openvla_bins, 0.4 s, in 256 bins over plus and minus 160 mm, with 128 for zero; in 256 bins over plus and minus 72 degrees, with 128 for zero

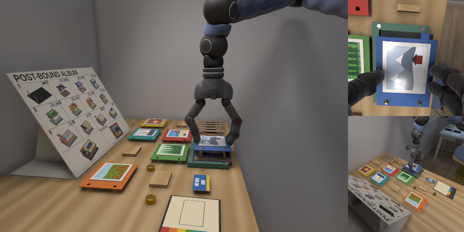R 118 62 721, 3 97 23, 99 0 -14, 75, tips 0 -48 176, 15 49 178, -15 49 177. Base. Camera 295, -1 -97 -23

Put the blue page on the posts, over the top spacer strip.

128 144 132 128 128 128 101 128 128 128 128 128 128 128 128 128 128 128 128
